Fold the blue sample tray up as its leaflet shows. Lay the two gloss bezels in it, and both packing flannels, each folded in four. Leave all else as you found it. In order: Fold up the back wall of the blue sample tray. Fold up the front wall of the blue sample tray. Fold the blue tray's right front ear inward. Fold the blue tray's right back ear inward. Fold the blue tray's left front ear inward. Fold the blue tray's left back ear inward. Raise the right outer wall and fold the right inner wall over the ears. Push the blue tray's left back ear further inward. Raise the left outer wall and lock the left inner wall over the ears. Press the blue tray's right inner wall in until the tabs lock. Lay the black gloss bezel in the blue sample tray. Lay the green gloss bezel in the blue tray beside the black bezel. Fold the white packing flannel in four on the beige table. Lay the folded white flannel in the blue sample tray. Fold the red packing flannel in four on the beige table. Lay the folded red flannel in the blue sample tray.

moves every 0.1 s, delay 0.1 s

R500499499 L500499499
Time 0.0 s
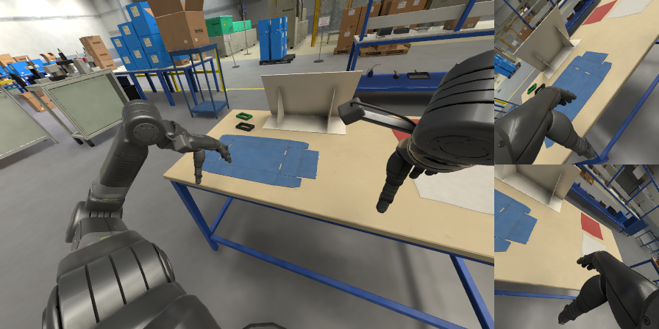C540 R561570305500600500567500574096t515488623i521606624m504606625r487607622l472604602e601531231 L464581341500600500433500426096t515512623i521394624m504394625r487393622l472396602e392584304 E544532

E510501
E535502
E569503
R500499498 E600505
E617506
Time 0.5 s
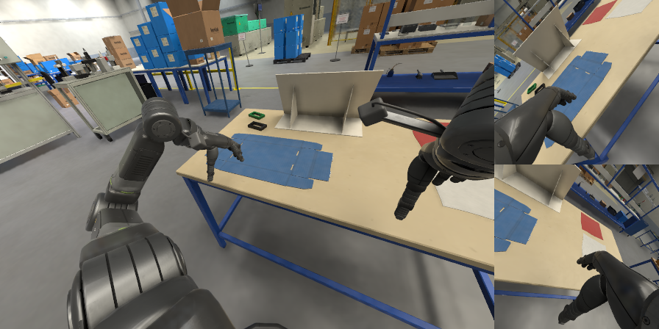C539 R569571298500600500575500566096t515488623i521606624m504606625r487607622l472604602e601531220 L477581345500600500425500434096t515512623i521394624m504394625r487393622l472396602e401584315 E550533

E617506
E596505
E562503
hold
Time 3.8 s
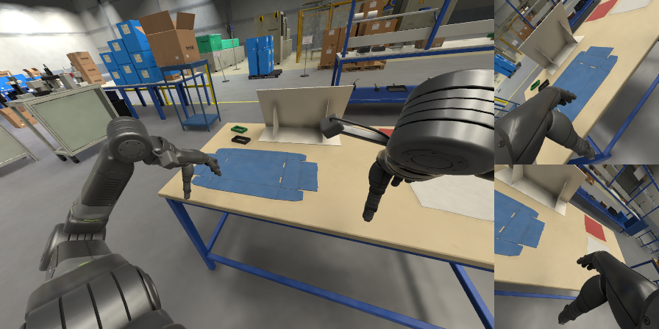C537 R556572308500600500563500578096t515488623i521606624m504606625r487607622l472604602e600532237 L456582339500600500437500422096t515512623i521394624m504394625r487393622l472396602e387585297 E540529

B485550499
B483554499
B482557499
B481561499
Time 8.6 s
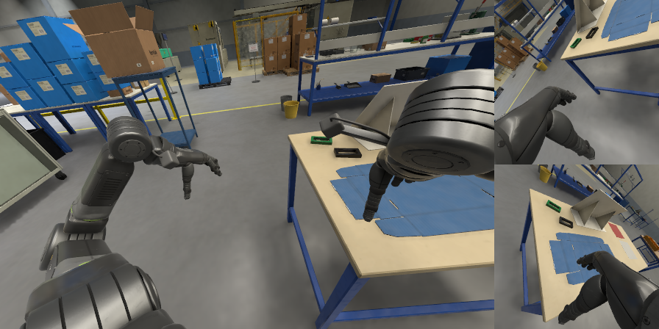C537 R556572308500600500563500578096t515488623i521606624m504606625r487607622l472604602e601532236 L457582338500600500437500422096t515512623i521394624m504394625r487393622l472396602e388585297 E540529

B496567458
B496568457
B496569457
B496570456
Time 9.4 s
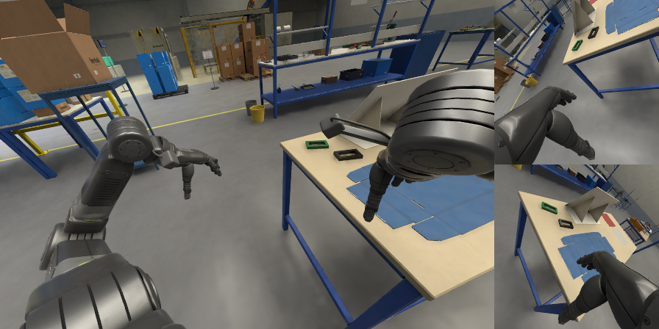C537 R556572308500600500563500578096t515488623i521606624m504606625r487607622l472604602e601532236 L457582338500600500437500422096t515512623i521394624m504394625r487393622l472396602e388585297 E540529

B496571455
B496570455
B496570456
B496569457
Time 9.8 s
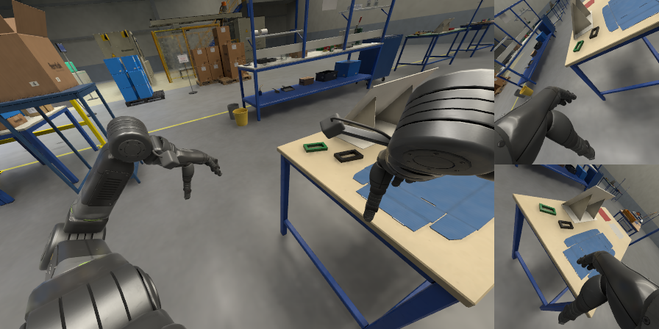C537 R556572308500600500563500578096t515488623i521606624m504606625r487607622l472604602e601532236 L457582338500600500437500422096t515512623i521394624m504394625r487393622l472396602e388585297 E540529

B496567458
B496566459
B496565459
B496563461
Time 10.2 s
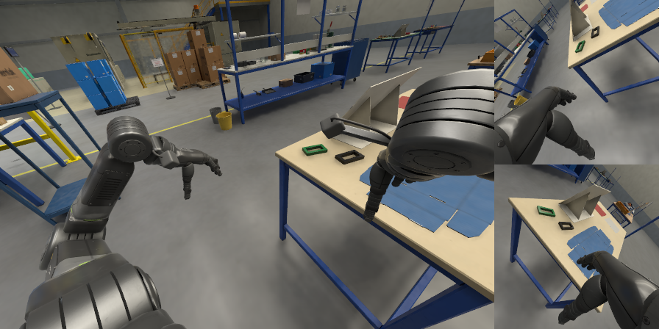C537 R556572308500600500563500578096t515488623i521606624m504606625r487607622l472604602e601532236 L457582338500600500437500422096t515512623i521394624m504394625r487393622l472396602e388585297 E540529

B496561461
B496560463
B496557464
B496556465
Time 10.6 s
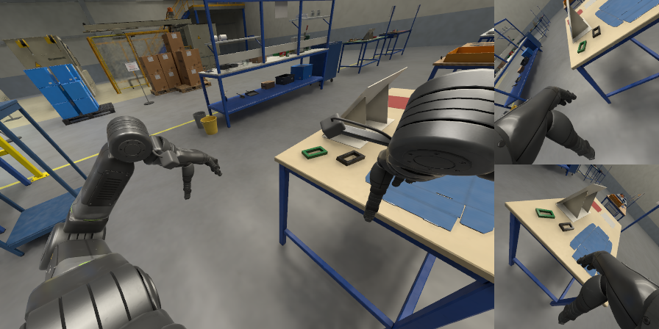C537 R556572308500600500563500578096t515488623i521606624m504606625r487607622l472604602e601532236 L457582338500600500437500422096t515512623i521394624m504394625r487393622l472396602e388585297 E540529

B497552467
B497549469
B497547470
B496545472
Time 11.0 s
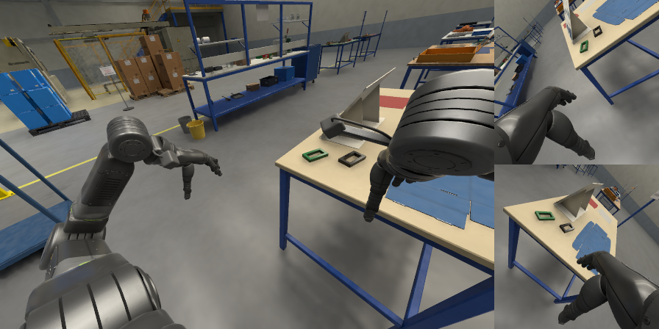C537 R557572307500600500563500578096t515488623i521606624m504606625r487607622l472604602e601532236 L457582338500600500437500422096t515512623i521394624m504394625r487393622l472396602e388585297 E540529

B497542474
B497538476
B497535477
B497532480
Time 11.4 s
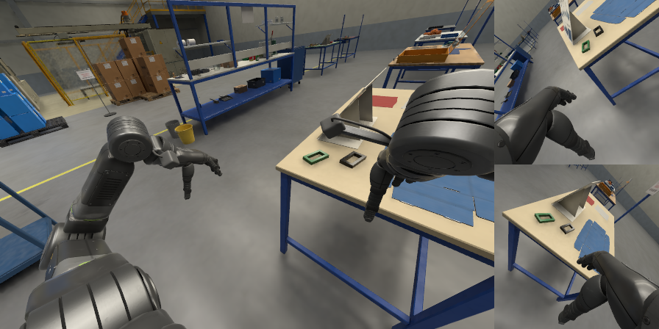C537 R557572308500600500563500578096t515488623i521606624m504606625r487607622l472604602e601532236 L457582338500600500437500422096t515512623i521394624m504394625r487393622l472396602e388585297 E540529

B498529481
B498526484
B498522486
B498519489
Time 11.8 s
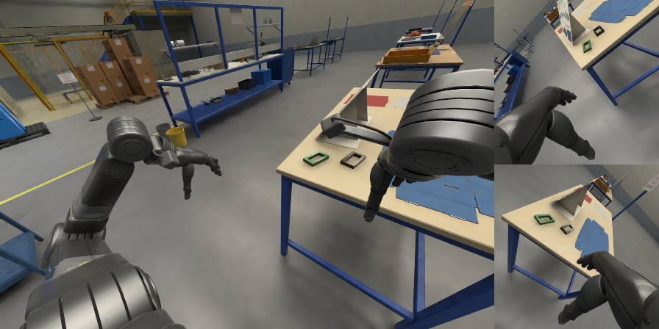C537 R557572307500600500563500578096t515488623i521606624m504606625r487607622l472604602e601532236 L457582338500600500437500422096t515512623i521394624m504394625r487393622l472396602e388585296 E540529

B499515491
B499511493
B499507495
B500504497
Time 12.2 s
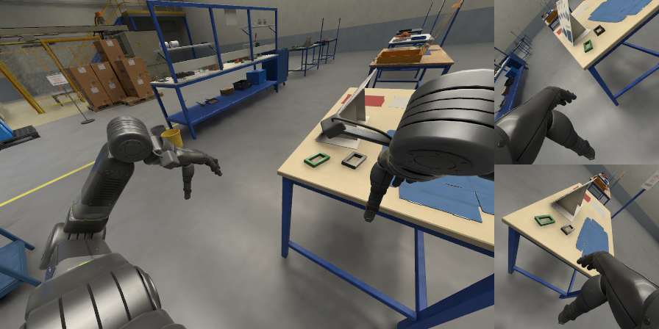C537 R557572307500600500563500578096t515488623i521606624m504606625r487607622l472604602e601532236 L457582338500600500437500422096t515512623i521394624m504394625r487393622l472396602e388585296 E540529

hold
B500503498
B499506496
B499510493
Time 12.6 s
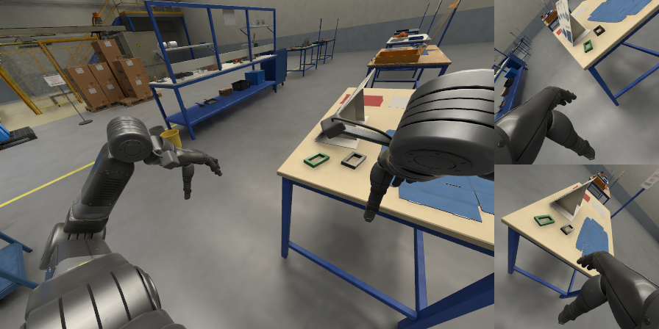C537 R556572308500600500563500578096t515488623i521606624m504606625r487607622l472604602e601532236 L457582338500600500437500422096t515512623i521394624m504394625r487393622l472396602e387585297 E540529

B499513490
B500516488
B500520485
B499523484
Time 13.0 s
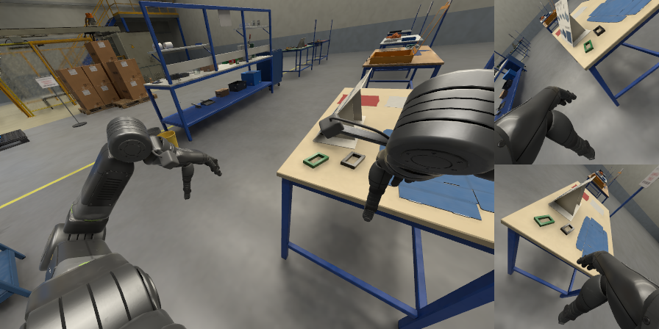C537 R556572308500600500563500578096t515488623i521606624m504606625r487607622l472604602e601532237 L457582339500600500437500422096t515512623i521394624m504394625r487393622l472396602e388585297 E540529

B499526481
B499528479
B499531477
B499535475
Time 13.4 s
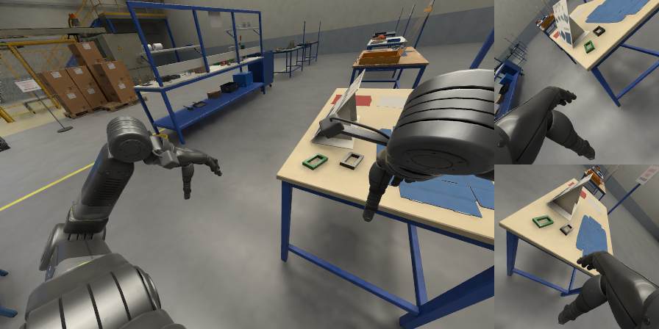C537 R556572308500600500563500578096t515488623i521606624m504606625r487607622l472604602e601532237 L457582339500600500437500422096t515512623i521394624m504394625r487393622l472396602e388585297 E540529

B499538472
B499540470
B499542469
B499545467
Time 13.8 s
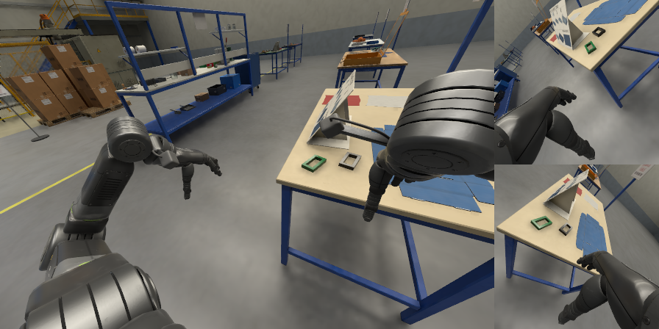C537 R556572308500600500563500578096t515488623i521606624m504606625r487607622l472604602e601532236 L457582338500600500437500422096t515512623i521394624m504394625r487393622l472396602e388585297 E540529

B499548465
B499550463
B499553461
B500556459
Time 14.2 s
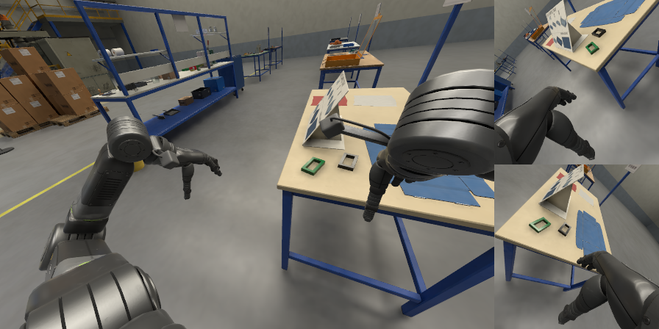C537 R556572308500600500563500578096t515488623i521606624m504606625r487607622l472604602e601532236 L457582338500600500437500422096t515512623i521394624m504394625r487393622l472396602e388585297 E540529

B500557459
B500559457
B499560455
B499562454
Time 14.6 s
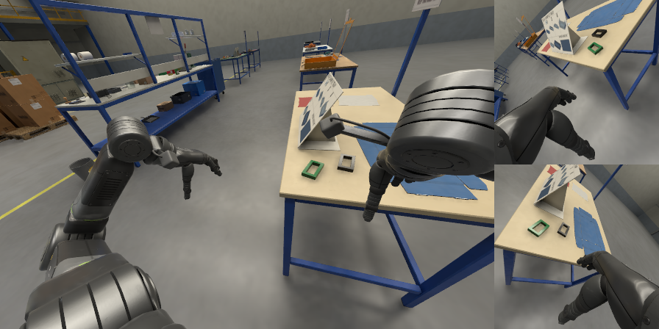C537 R556572308500600500563500578096t515488623i521606624m504606625r487607622l472604602e601532236 L457582338500600500437500422096t515512623i521394624m504394625r487393622l472396602e388585297 E540529

B499563454
B500566452
B500566451
B500567451
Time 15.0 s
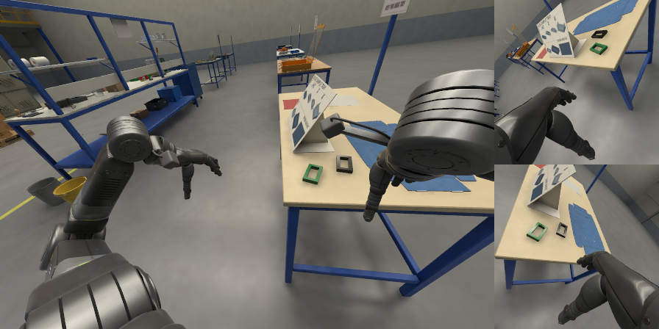C537 R556572308500600500563500578096t515488623i521606624m504606625r487607622l472604602e601532237 L457582339500600500437500422096t515512623i521394624m504394625r487393622l472396602e388585297 E540529

B500568450
B500570449
B500571448
B499572447
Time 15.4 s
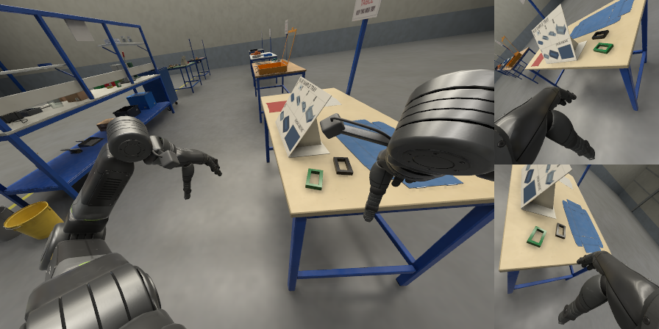C537 R556572308500600500563500578096t515488623i521606624m504606625r487607622l472604602e601532236 L457582338500600500437500422096t515512623i521394624m504394625r487393622l472396602e388585297 E540529

B499570448
B500571447
B500571448
B500572448
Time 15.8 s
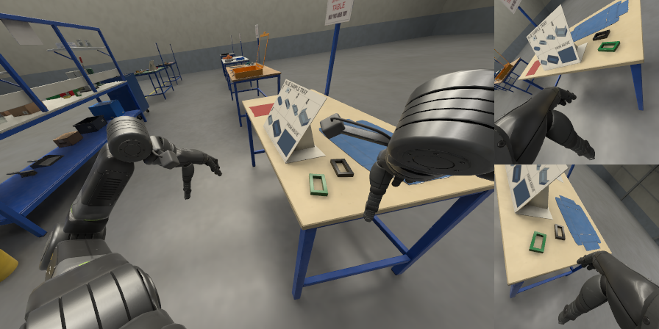C537 R556571308500600500563500578096t515488623i521606624m504606625r487607622l472604602e601532236 L457582338500600500437500422096t515512623i521394624m504394625r487393622l472396602e388585297 E540529

B500572448
B500570448
B500571448
B500569449
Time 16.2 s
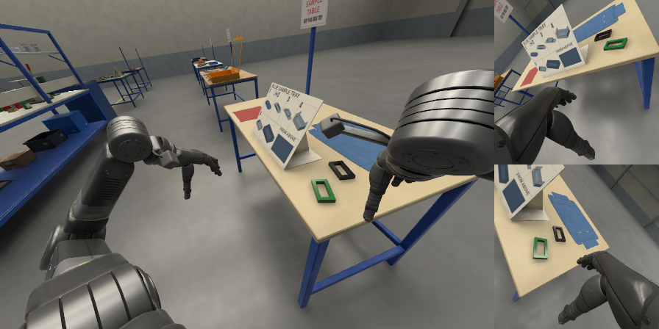C537 R556572308500600500563500578096t515488623i521606624m504606625r487607622l472604602e601532236 L457582338500600500437500422096t515512623i521394624m504394625r487393622l472396602e388585297 E540529

B500569449
B500568449
B500567451
B499566452
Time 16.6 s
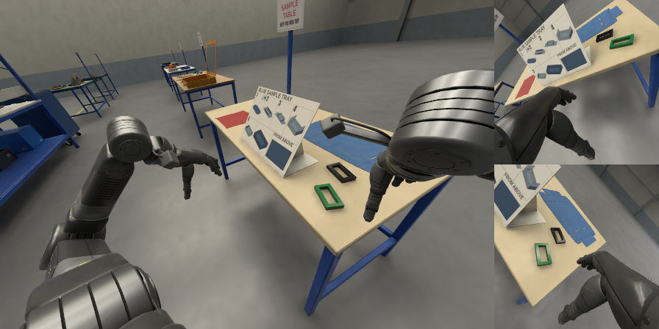C537 R556572308500600500563500578096t515488623i521606624m504606625r487607622l472604602e601532236 L457582338500600500437500422096t515512623i521394624m504394625r487393622l472396602e388585297 E540529

B499564453
B499563454
B500561455
B500559456
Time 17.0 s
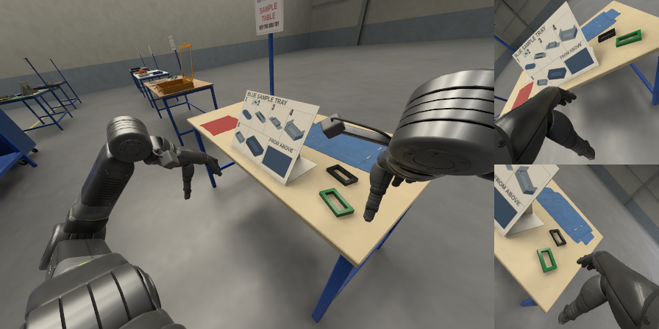C537 R556572308500600500563500578096t515488623i521606624m504606625r487607622l472604602e601532236 L457582338500600500437500422096t515512623i521394624m504394625r487393622l472396602e388585297 E540529

B500557458
B499555460
B499553462
B499551463
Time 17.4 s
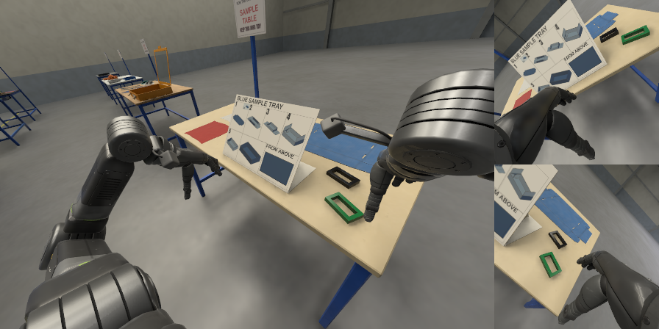C537 R556572308500600500563500578096t515488623i521606624m504606625r487607622l472604602e601532236 L457582338500600500437500422096t515512623i521394624m504394625r487393622l472396602e388585296 E540529

B499549464
B499545466
B499543468
B499540471
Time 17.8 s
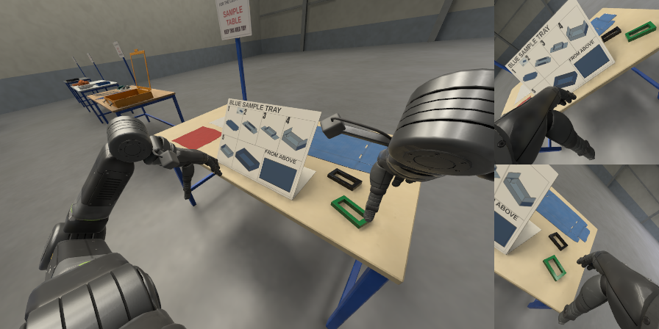C537 R557572308500600500563500578096t515488623i521606624m504606625r487607622l472604602e601532236 L457582338500600500437500422096t515512623i521394624m504394625r487393622l472396602e388585296 E540529

B499538473
B499535475
B499532476
B499528478
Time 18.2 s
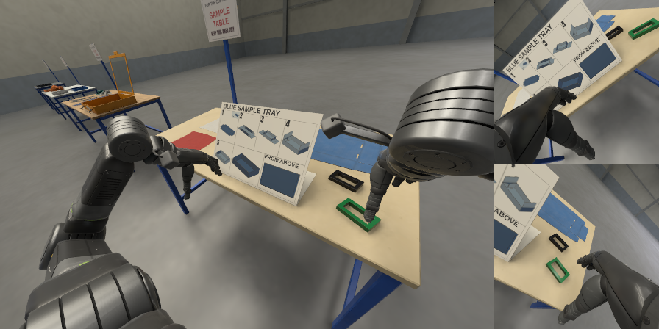C537 R557572307500600500563500578096t515488623i521606624m504606625r487607622l472604602e601532236 L457582338500600500437500422096t515512623i521394624m504394625r487393622l472396602e388585297 E540529

B499526481
B500523484
B500520485
B500516488
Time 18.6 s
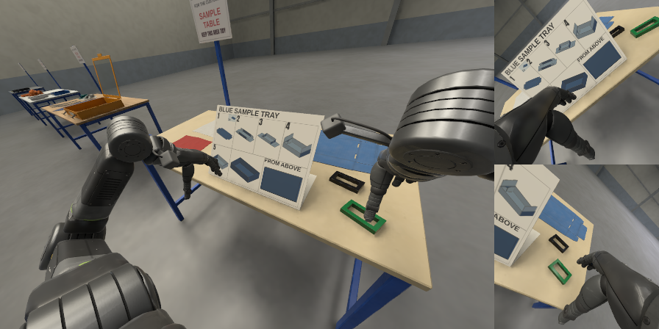C537 R557572308500600500563500578096t515488623i521606624m504606625r487607622l472604602e601532236 L457582338500600500437500422096t515512623i521394624m504394625r487393622l472396602e388585297 E540529

B499513490
B499510493
B499507495
hold
